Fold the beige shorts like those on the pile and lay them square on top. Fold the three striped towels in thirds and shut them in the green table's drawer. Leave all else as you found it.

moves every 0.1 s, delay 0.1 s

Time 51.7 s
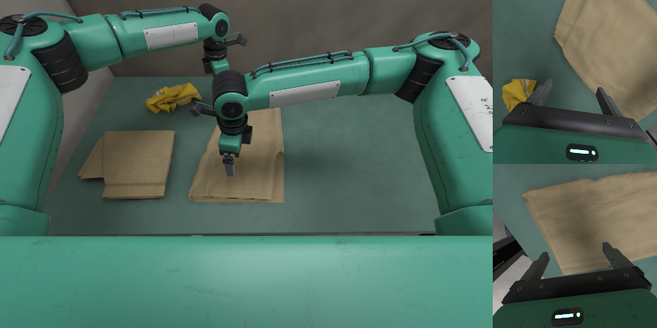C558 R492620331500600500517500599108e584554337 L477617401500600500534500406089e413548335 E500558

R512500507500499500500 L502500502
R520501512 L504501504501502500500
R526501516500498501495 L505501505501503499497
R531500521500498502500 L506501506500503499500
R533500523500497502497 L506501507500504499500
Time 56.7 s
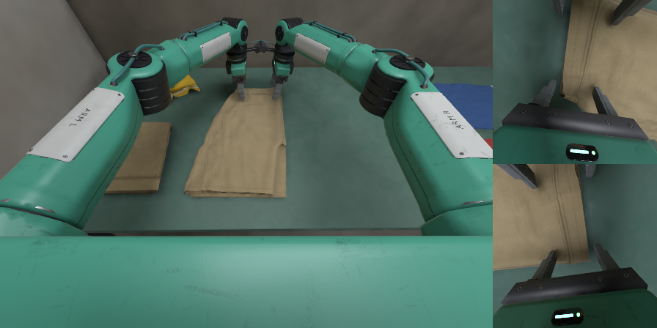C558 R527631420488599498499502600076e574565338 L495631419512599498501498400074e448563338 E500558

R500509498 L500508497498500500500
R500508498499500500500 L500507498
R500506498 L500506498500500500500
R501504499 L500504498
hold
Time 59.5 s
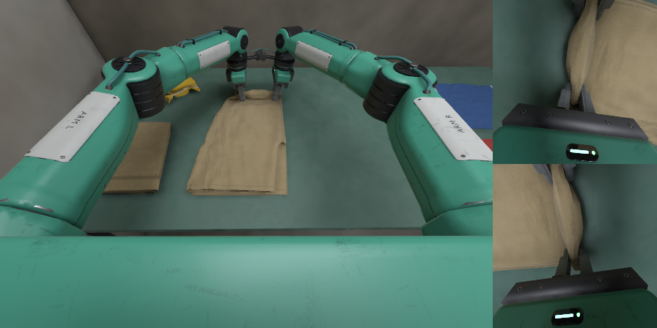C558 R527635415487599493498506600016e578568337 L496636414512599494500494400017e444565338 E500558

R500504495500500499492 L499505495500500500492
R500505495500500500493 L499505495500500500493
R501504495500500500493 L499505495500500500493
R501504495500500500494 L499505495499500500495
L499505496499500500495
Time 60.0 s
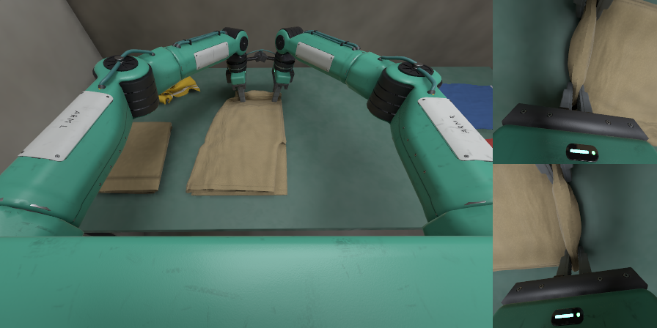C558 R527635413488599493498506600013e580567337 L496636412512599494500494400009e440565338 E500558

L499505497500500500495
hold
hold
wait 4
R500500498 L499501498
R500495498 L499496498
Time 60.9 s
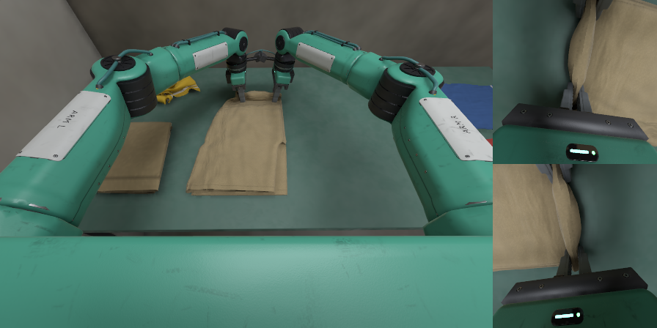C558 R527635412488599493498506600013e581567337 L496635412513599494500494400009e439565338 E500558

R501488497501500500500 L499488497
R500481496e508488499 L499481496
R500476494e508484500 L499476494e491483500
R500474493501501500500 L498475493501500500500
R500474492 L499474492
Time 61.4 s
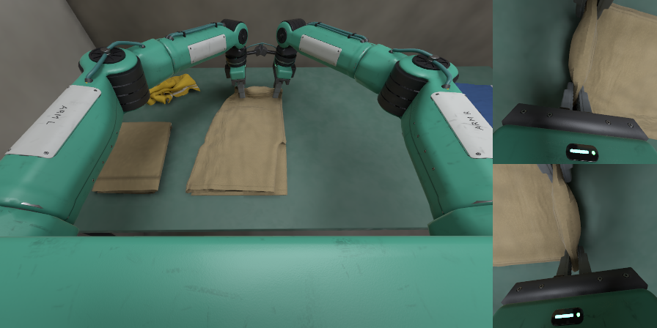C558 R527628411488599494498505600013e584562336 L495628410512599494500494400008e435560338 E500558

R499474490501500500500 L499474490501500500500
R500476488501500500500 L499476487501500500500
R500477486502500500500 L498476486502499500500
R500478483502500500500 L499478483
R500478481502500500500 L499478481502500500500e482484497
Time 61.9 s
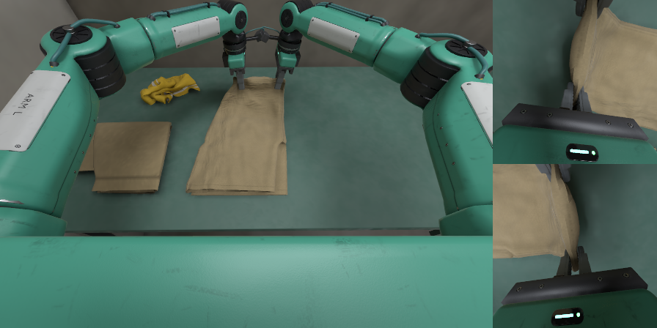C558 R527615405488599497499503600013e592556334 L495614405512599497500497400008e426551338 E500558

R500479481502501500500 L499480480502500500500e482485496
R500481480502501500500e516487494 L499481479502500500500e484485496
R499483479502500500500 L499484478502500500500e483487495
R500483478503500500500 L498484478502500500500
R500484476503500500500 L499485477502499500500
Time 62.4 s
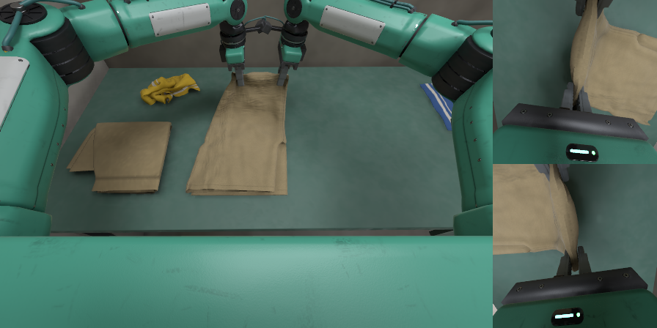C558 R527604395488599501499499600013e602549331 L495604395512599502500502400008e416543336 E500558

R500485475502500500500 L499486475502499500500
R500488474502500500500 L499488474502500500500
R500490475502500500500 L499490475502500500500
R500491474502501500500 L499492474502500500500e487489494
R500492474502501500500 L499493473502500500500
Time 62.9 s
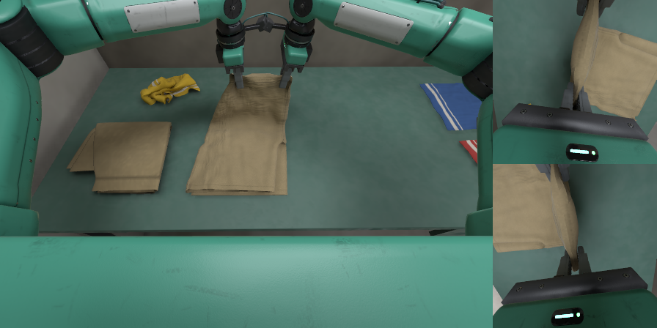C558 R527597382488599506499494600013e610546327 L495597382512599506501506400008e408538333 E500558

R500494473502500500500e512493492 L499493473502500500500
R500495474502500500500 L499495473502500500500
R500496476502500500500 L499496476
R500497479 L499497480501499500500
R500499485501500500500 L499499485501499500500
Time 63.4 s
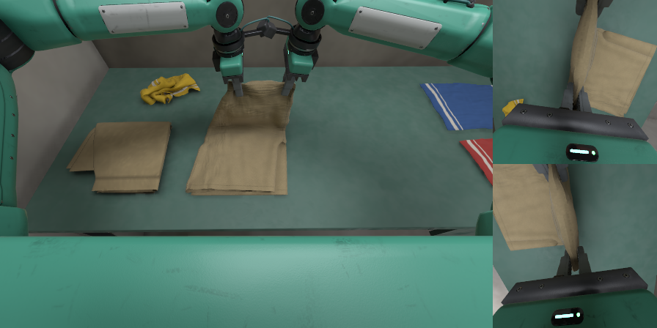C558 R526593369488599510500490599013e617543322 L495593369513599510501510400008e402533330 E500558

R500500489 L499500489
L499501494
hold
hold
hold
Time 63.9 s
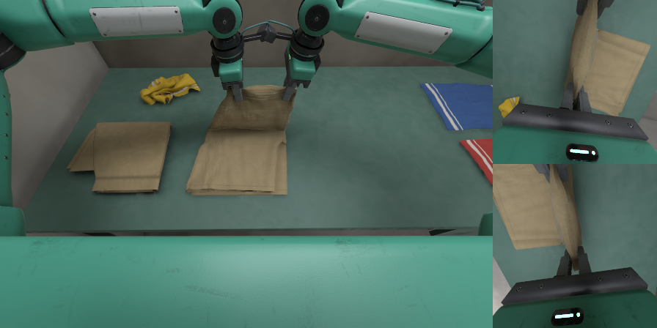C558 R526593364487599511500489599013e618543321 L495592364513599511502511401008e400533329 E500558

hold
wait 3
R500500495 L499500496501500501500
R500501490501501500500 L498501491e498495498
R499501485502501500500 L498501485502500500500
R498501481502500500500 L497501481
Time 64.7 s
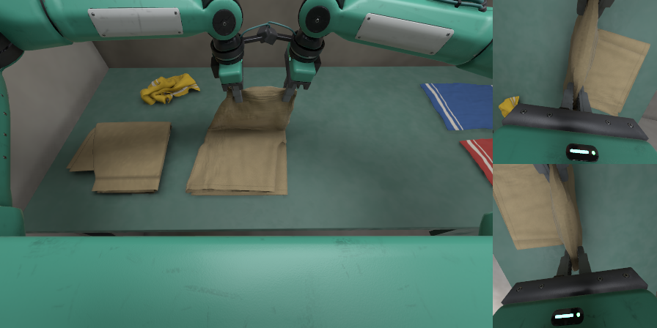C558 R526593362487599511501488599013e619542321 L494593362512599512502512401008e400532328 E500558

R498502478502500500500 L496503477502500500500
R498503475502500500500e505498496 L497504474502500500500
R499504474502501500500e504496496 L498504473502500500500
R499505474503501500500 L498504474502499500500
R500507474 L498506474502499500500
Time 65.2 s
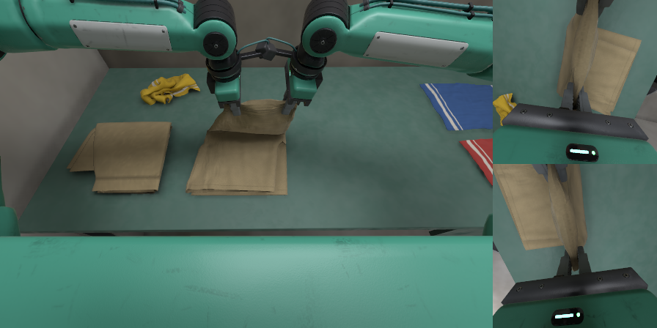C558 R525594351487598516501484599013e622542319 L493594350513598516502516401008e396531327 E500558

R500508474501500500500 L499508474
R501510474 L499511475501500501500e501499500
R501513475 L499513475e502500501
R500515476501500500500 L499514475e502503502
R500516477 L499516476500500500500e502504502
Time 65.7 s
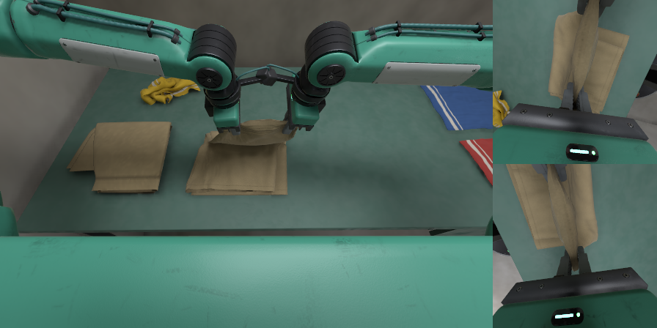C558 R525598337487598518501482598013e624543317 L493598337512598519503518402008e395530326 E500558

R500517478 L499517478
R501518479 L499518478
R501519480 L499519479
R501521480 L500521480
R500522481 L499522482
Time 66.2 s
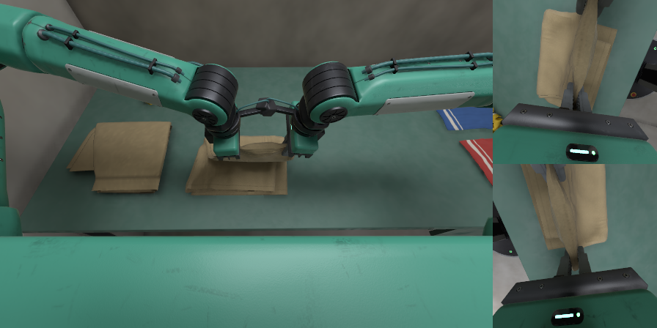C558 R525607326487597519501481598013e625548317 L493607326512597519503519402008e397533328 E500558

R500523482e496509503 L499523482
R500524484e496511503 L499523483
R500523486 L499524485
R501522488 L499522488
R501519491 L500519491
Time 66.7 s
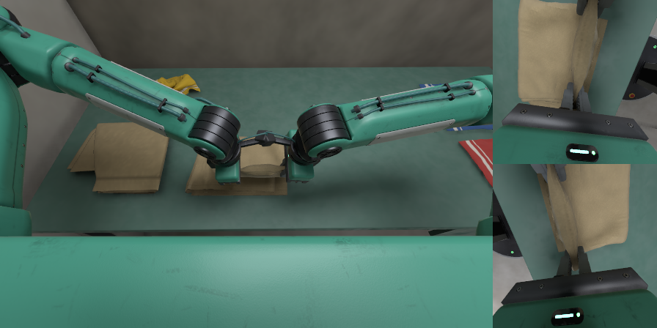C558 R525619318487597519501481598013e624555318 L493619317512597519503519402008e401541331 E500558

R501515493 L500515493
R500511495 L499511495
R500506497 L499506497
hold
hold
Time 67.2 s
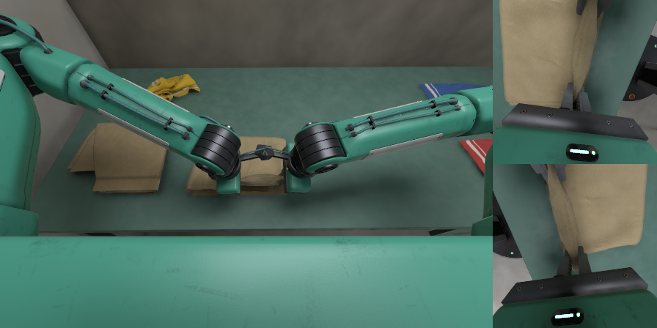C558 R525625315487597519501481598013e623559319 L493625314512597519503518402008e402546332 E500558

hold
R501502501499500499510 L499502501499500500510
R501503503498500499525 L500503502498501500530
R500504503496500500500 L500504502496501500500
R499505501495499500526 L500505502495501500530
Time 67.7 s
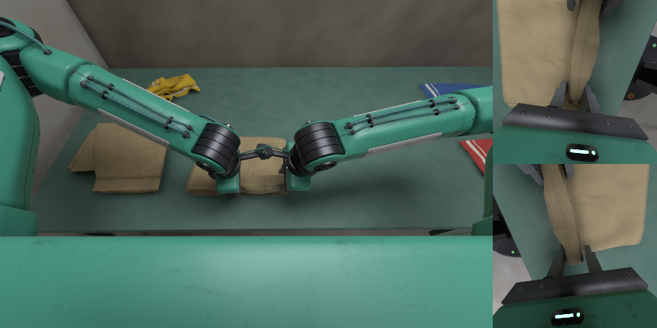C558 R526626315488598516501484599038e623559319 L493626315512598516502516401038e402546332 E500558

R499505498494499500500 L500504499494500500500
R499504495493499500530 L500503496493500500530
R500503493493500500500 L500503493493501500500
R501502491493499500515 L500502490494501500515
R500502490495499500500 L500502490495501500500
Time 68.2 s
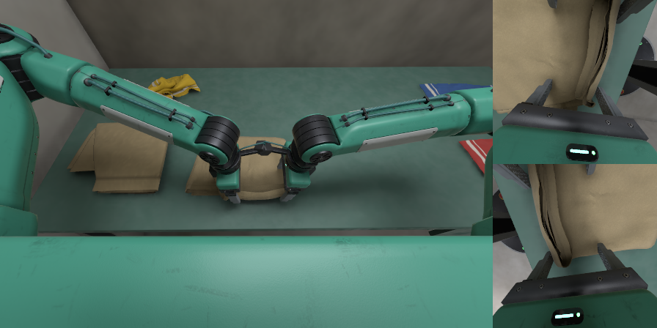C558 R525628314488599504500496600098e624560318 L493628313512599504501504400098e400548331 E500558

R500501492497500500500 L500501492496501500500
R500501495498500500500 L500501496
L500501498e503498500
Le503497500
Re498496501
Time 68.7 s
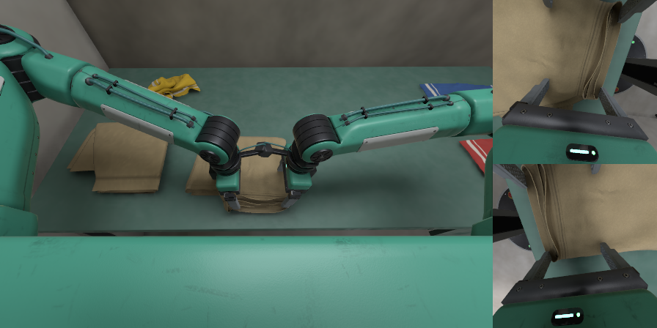C558 R526628311487599499499500600100e624561318 L493628311512599500500500400100e400548331 E500558

hold
hold
hold
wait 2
L500500500
hold
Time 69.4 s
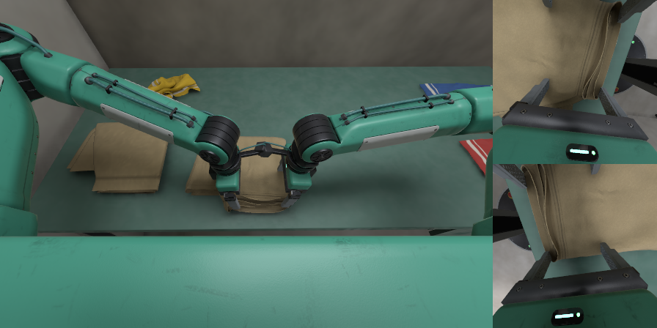C558 R526628311488599500499500600100e624560318 L493628311513599500500500400100e400548331 E500558

hold
hold
R500500497498500500503 L500500496498500500503
R500499494496499500507 L500499493496500500507
R500497490493499500500 L500497491493501500500
R499494489491499500503 L500494489491501500503
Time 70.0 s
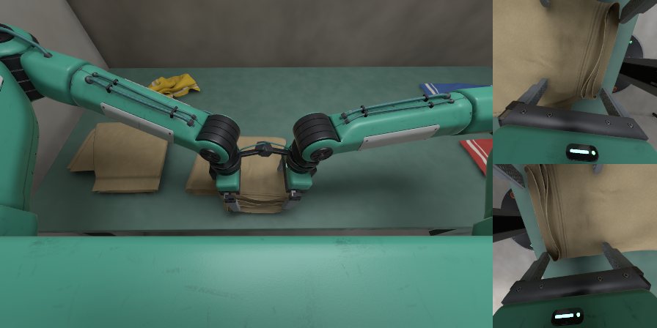C558 R526628310487599497499503600107e624560318 L493627310513599497500497400107e400548331 E500558

R499489490491499500500 L500489490491501500500
R500483491492499500500 L500483491492501500500
R500473494495499500500 L499474494495501500500
R500467496 L500468496
R500472498501500499500 L499472499501500501500
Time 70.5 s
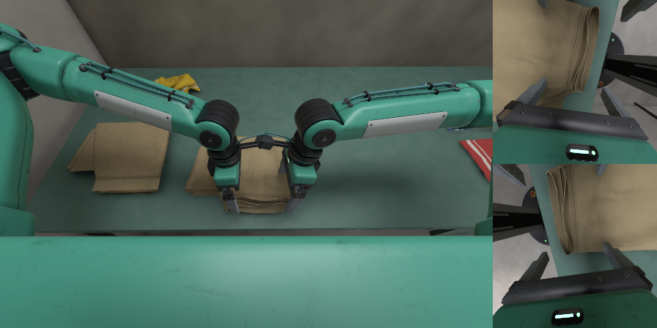C558 R525619306487598483497517598110e625557317 L493619306512598483498483402110e397546330 E500558

R500480502503500499495 L498480502502500501494
R500487507503500499500 L495487507503499501500
R501489511504501499494 L492489511504499501491
R501490516504501499500 L489490516504500500500e488490492
R502491521504500499497 L486491521504500500496e485491490
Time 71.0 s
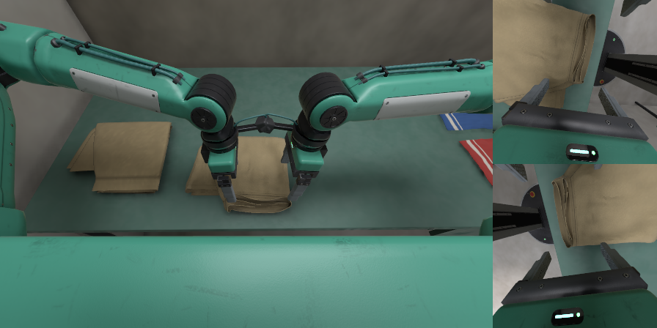C558 R526608308489599487498513599101e624550318 L491608308511599487499487401101e395539328 E500558

R501493526504500499500 L483493526505499501500e481492489
R501494529504501499496 L481495529505499501497
R502495534505501499500e500493500 L479495534504500501500
R503496536505500499500 L476496537504500501497
R502497535504500499500 L477497535504500501500
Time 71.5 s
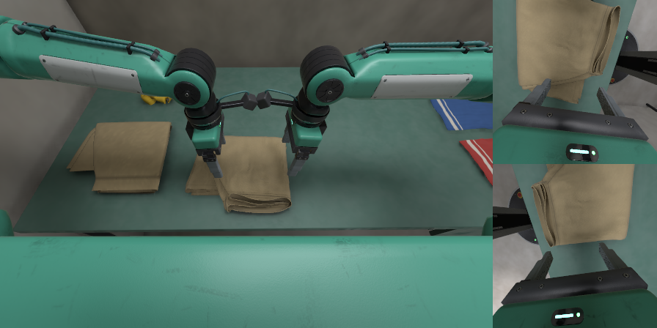C558 R527604323490599494499505600094e624546318 L482604323510599494500494400094e385536322 E500558

R502498531503500500496 L480499531504499501500
R502499523502501500500 L485500523
R502500516502501500500 L490500516e495498496
R500501508 L495500508501500500500
hold
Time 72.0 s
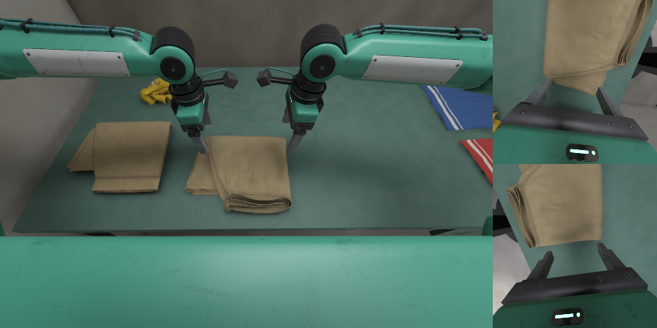C558 R528603338491600499499501600090e623546318 L473603338509600499501499400091e378537317 E500558

hold
hold
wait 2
R501500499 L501500499 B500500501
L502500500500501500500 B500499502
R502500499500501500500 L502500501 B499499504
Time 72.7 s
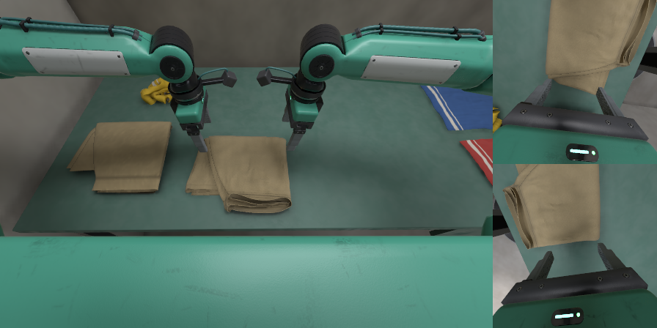C558 R528603339491600500499500600090e623546318 L472603339509600500500500400091e378536317 E500558

R504500499 L503501501500501500500 B499498506
R505500498500502500500 L504501501501502500500 B499498508
R505500498 L506500502 B499498509
R506501498500502500500 L507500503500502500500 B498497511
R506500498500503500500 L507501503500503500500 B498496512
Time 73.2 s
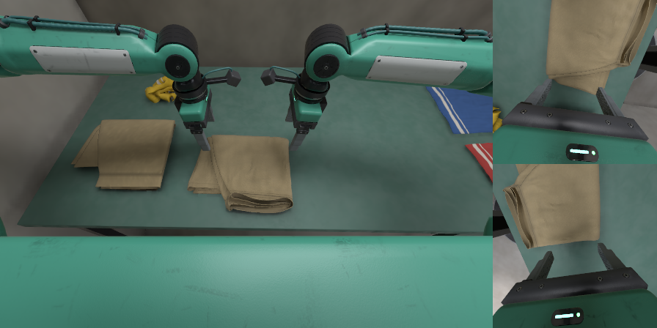C558 R530603339491600500502500600090e625546317 L475603340509600500498500400091e380536319 E500558

R508500498500503500500 L508501503500503500500 B498496514
R509500498501503500500 L509500504500503500500 B498496515
R509501498500503500500 L509500504500503500500 B498496517
R510501497500504500500 L510500504500503500500 B498496518
R510501497500504500500 L511500505500504500500 B497495519
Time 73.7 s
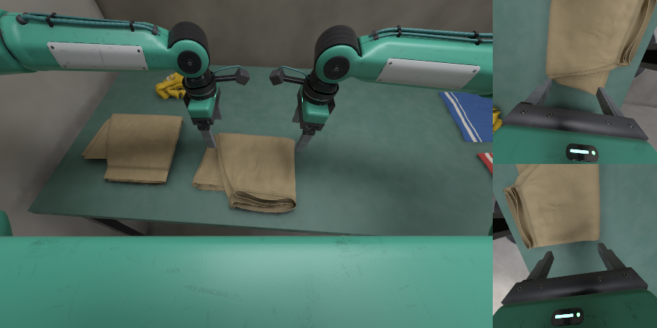C558 R534603338491600500508500600090e629546313 L479603343509600499492500400091e385537323 E500558

R510500497500504499500 L512500505500504500500 B497494520
R512500497500504499500e509498492 L512500504501504500500 B497494521
R513500496500504500500e509496490 L513501504501505500500 B497494522
R512500496500505500500 L513501505500505500500 B497494523
R512500495500505500500 L514500505500504500500 B497494524
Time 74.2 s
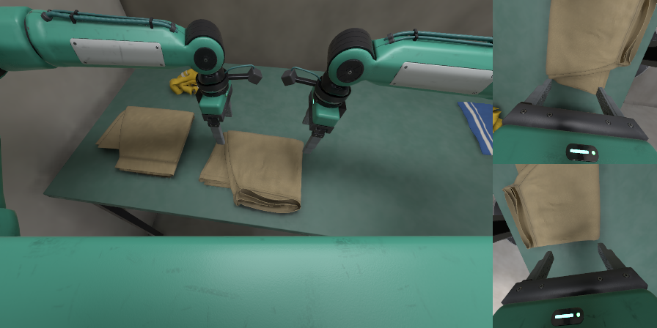C558 R541604337491600501516500599090e634546308 L486604346509600499484500401091e391537327 E500558

R512501496500505500500 L514500504500505500500 B496494524
R513501495500505500500 L514501504500505500500 B496494524
R513500494500504500500 L515500504500505500500 B497493524
R513500494500505500500 L515500504500505500500e515497506 B497493525
R513501495500505500500 L515501504500505500500 B496493525
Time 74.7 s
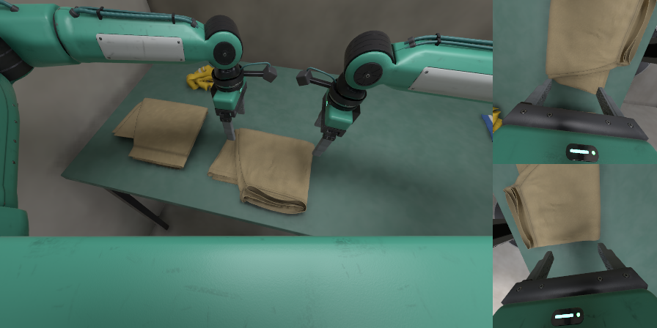C558 R547603335491600502524500597090e640547302 L494603349508600497475499403091e399538331 E500558

R512500494500505500500 L515500503501505500500 B496493525
R511500493500505500500 L515500502501505500500 B497493524
R512500494500505500500 L515500503500505500500 B497494524
R512501495500505500500 L514501503500504500500 B497494524
R511500493500504500500 L514500502500504500500 B497494523
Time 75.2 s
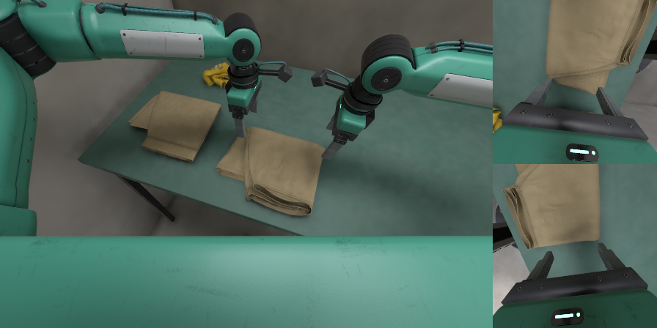C558 R554604332491600503534501594090e645547295 L502603351508600496466499406091e408538334 E500558

R510500493500504500500 L514500501500504499500 B497494522
R510500494500504500500 L514500501500505499500 B496494522
R509500494500504499500 L512500501501504500500 B497494521
R509500493500504499500 L512500500501504500500 B497495520
R509501494500504500500 L512501500500504500500 B497495518
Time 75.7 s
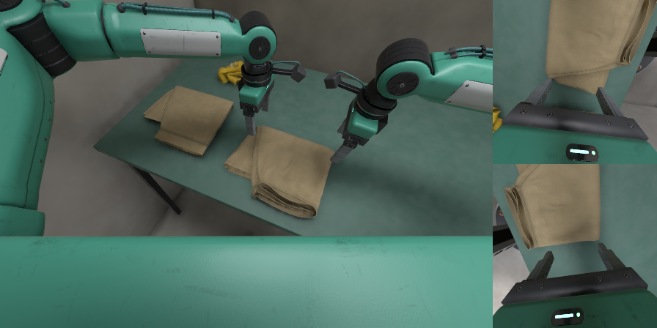C558 R559603329492600503541500591090e649548289 L509603352508600496459500409091e415539336 E500558

R508501494500504500500 L510501501500503500500 B497495517
R507500494501503500500 L510500500500503500500e511498502 B498496516
R506500495501503500500 L509500500500503500500 B498496515
R505500496500503500500 L507500500500503500500 B498497514
R505500496 L507501499 B498497512
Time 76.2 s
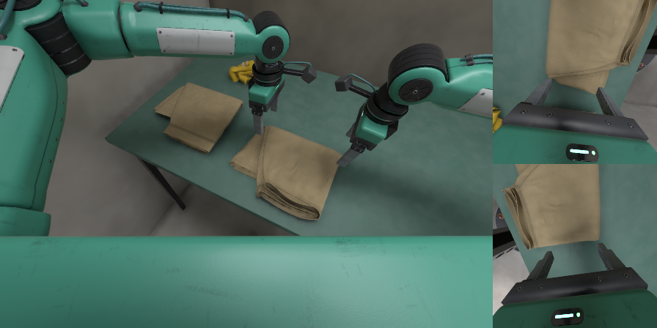C558 R564604326492600504547500588090e652549284 L515604353507600495453499412091e421539337 E500558

R504500496500502500500 L506500499500502500500 B499497510
R503500496 L504500499 B499497509
R503501497500501500500 L504500499501501500500 B499498507
R501500498500501500500 L503500499501501500500 B499499505
R501500498 B500499503
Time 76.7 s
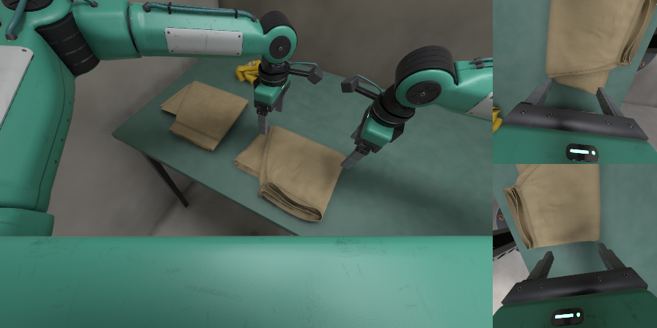C558 R566604325492600504549500587090e653549281 L518604352507600496451500413091e423539337 E500558

hold
hold
L500501499
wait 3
E500496
E500489
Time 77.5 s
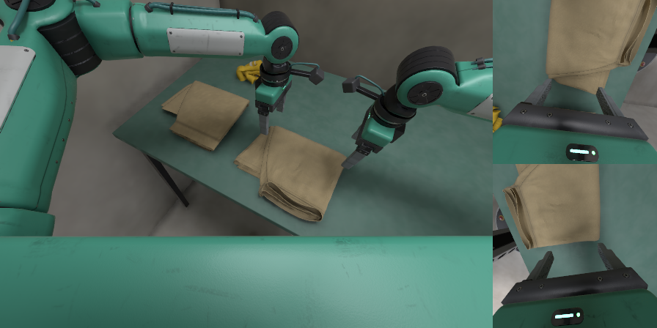C558 R566604325492600504549500587090e653549281 L518604353507600496450500413091e424539337 E500558

E500486
hold
hold
hold
hold
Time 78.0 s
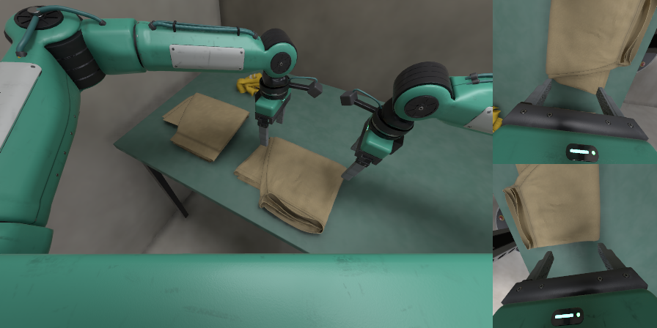C555 R566605324492600504549500587090e653550280 L518604352507600496450500413091e424540336 E500555

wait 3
R500502501 L501502501
R501503504499500500497 L504503504500500501497
R502505507498500500500 L507505506499500502500
R503507509497500499500 L509507508499500503500
R503510510496500499500 L511510510499501503497
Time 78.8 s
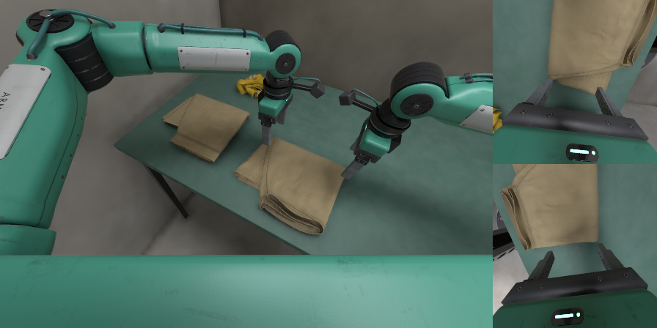C555 R567606327492600502549502587087e653551281 L520606354505600495450498413088e427541337 E500555

R503512510496500500496 L511512511499501503495
R502513510496501500500 L510513510498500503500
R502513509496501499497 L509513509499500504497
R502514507496500499500 L507513508499500504500
R502514506496500499500 L506515506499500503500
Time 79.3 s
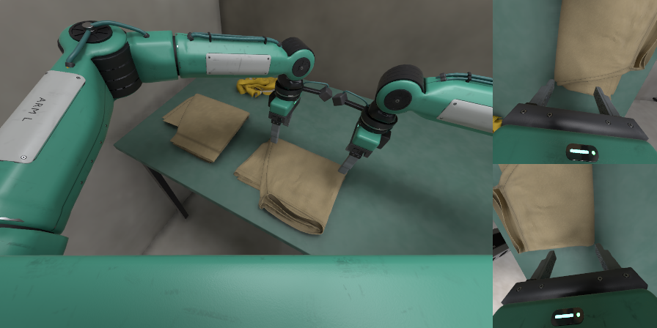C555 R569613332493600494550508586080e651552285 L526612360498600492450492414080e438545337 E500555

R501515505497500500500 L505516504499501503500
R500516504497500500500 L504515503499501503497
R500517503 L503516502e509506499
R500517502500500499497e497502505 L502518502
R499519501 L501519502
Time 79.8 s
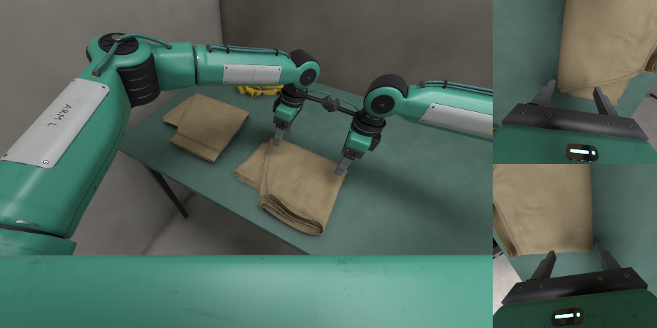C555 R569621335494599489550513586079e649555288 L529621362494599489450488415077e446549337 E500555

R499519501 L501519501
R500520500 L500520500
R500519500 L500519500
R499517500 L500517499
R499514500 L499514498
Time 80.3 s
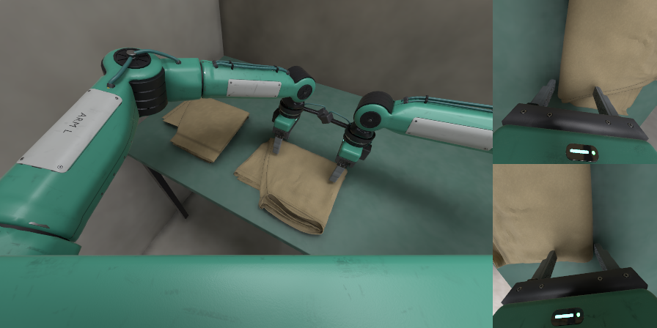C555 R569632335494599489550512586077e648558290 L529631363494599489450488414077e448555337 E500555

R499510499 L499510499
R499506499 L499507500
R499503499
hold
hold
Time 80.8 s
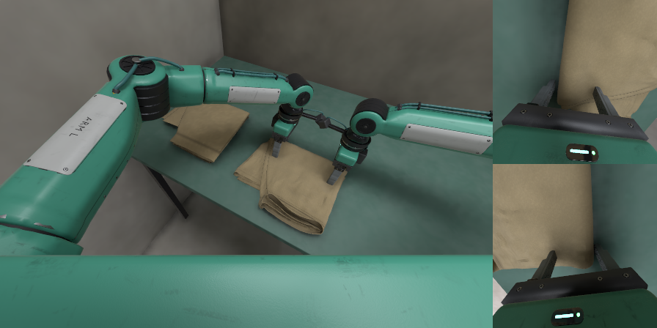C555 R569635336494599489550512586077e648560290 L529635363494599489450488414077e448558337 E500555

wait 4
L499501499
hold
hold
L499500499
R499501499500500500492 L498501498500500500492
R499503498 L498503498
R498503497500500500487 L498503497500500500484
R498502496 L498503497
R498501497500500500493 L498503497500500500493
R498501497 L497503496
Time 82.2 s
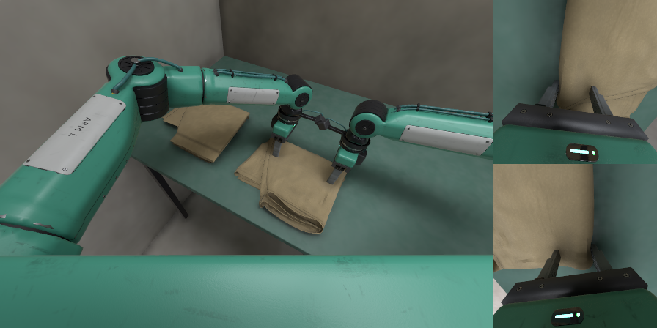C555 R569636335494599489550512586061e648561290 L529636362494599489450487414061e448559337 E500555

R498502497500500500492 L497503496501500500492
R498502496
R498502497501500500492 L498503497500500499490
R498502497 L498504496
R499502497500500500492 L497505497501500500493
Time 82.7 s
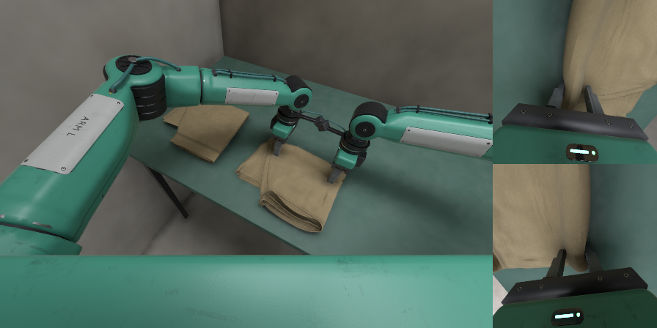C555 R568636334493599489550512586039e648561290 L528635361494599489450487415038e446558338 E500555

R498502497 L497504497
R498503497500500499490 L497505497500499500490
R498503496 L497505496
R498503497500500500492 L497506496500500500490
R499503496 L497506496
